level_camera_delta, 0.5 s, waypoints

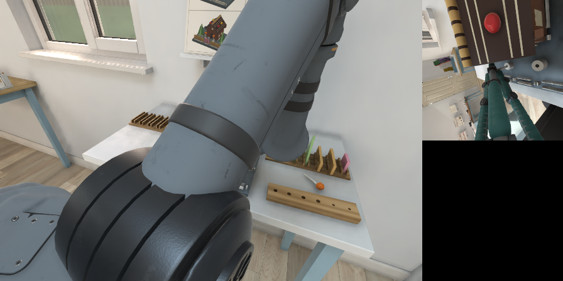R -42 340 472, -59 51 62, 76 61 22, 20. Base. Camera 1248, 1 56 83, 100 -1 0

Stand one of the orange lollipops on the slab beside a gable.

R500509500500500498495 B500501500
